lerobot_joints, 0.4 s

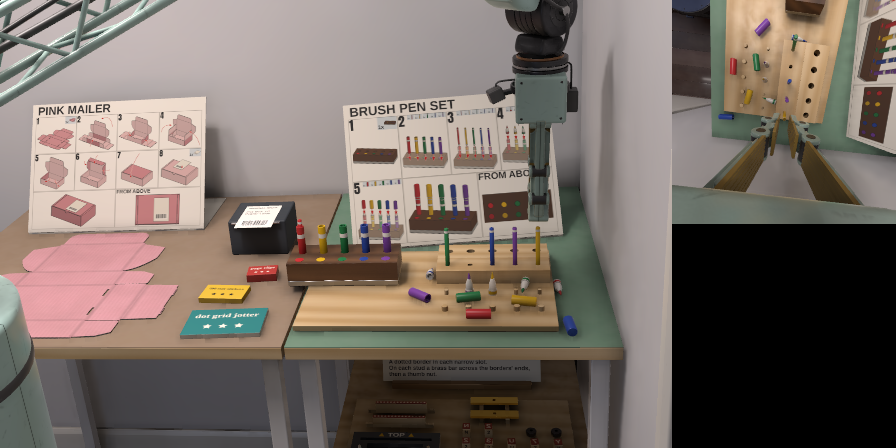R joints 47 65 62 1 54 -136, 722 -732 931, 0 2 -100, 100 -2 -1, 18. Torso joints 252. Base. Camera -761 -641 1519, 91 16 -38, 14 -99 -9
{"j1.pos": 46.7, "j2.pos": 65.1, "j3.pos": 61.6, "j4.pos": 0.5, "j5.pos": 54.2, "j6.pos": -135.7, "grip.pos": 10, "t1.pos": 252.0, "forward.pos": 0.0, "left.pos": 0.0, "turn_left.pos": 0.0}

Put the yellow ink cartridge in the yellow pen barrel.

{"j1.pos": 46.5, "j2.pos": 64.8, "j3.pos": 62.6, "j4.pos": 0.0, "j5.pos": 52.7, "j6.pos": -135.1, "grip.pos": 10, "t1.pos": 252.0, "forward.pos": -0.1, "left.pos": 0.0, "turn_left.pos": 0.0}
